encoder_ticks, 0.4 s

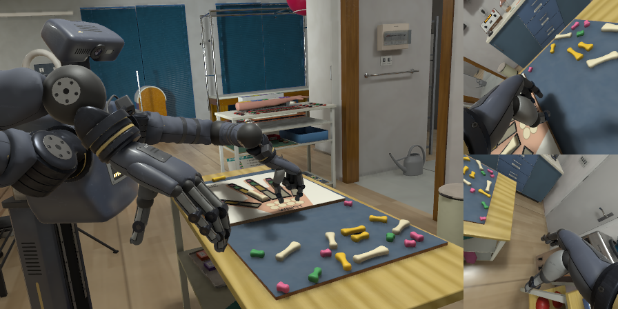R joints 37 120 -27 122 105 -53 20, 398 -433 250, 0 0 -100, 100 0 0, 96, tips 15 -12 123, 21 106 124, 4 106 125, -13 107 122, -28 104 102. L joints 73 42 -75 113 42 -94 83, 553 169 77, 0 -1 -100, -95 -32 1, 19, tips 15 -23 124, 15 -71 125, 7 -43 74, -10 -40 66, -21 -39 59. Torso joints 549. Base. Camera 542 -878 463, -14 96 -23, 99 12 -8
2466,3415,1739,3441,3246,1448,2275,96,15,-12,123,21,106,124,4,106,125,-13,107,122,-28,104,102,2874,2524,1190,3330,2531,979,2998,19,15,-23,124,15,-71,125,7,-43,74,-10,-40,66,-21,-39,59,549,0,0,2048

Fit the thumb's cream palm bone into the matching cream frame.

2466,3414,1739,3441,3246,1448,2274,96,15,-12,123,21,106,124,4,106,125,-13,107,122,-28,104,102,2879,2378,1197,3143,2534,1139,2898,20,15,-23,124,15,-71,125,7,-43,74,-10,-40,66,-21,-39,59,549,0,0,2048
